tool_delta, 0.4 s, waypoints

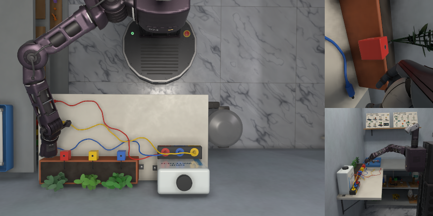R -466 1128 -198, -60 79 -12, 19 0 -98, 19, tips 12 18 104, 13 61 105, 5 37 63, -8 34 55, -18 33 50. Base. Camera 1207, 2 100 -2, 100 -2 0

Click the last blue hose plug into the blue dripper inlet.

R533504559502502503499t500500500i500500500m500500500r500500500l500500499
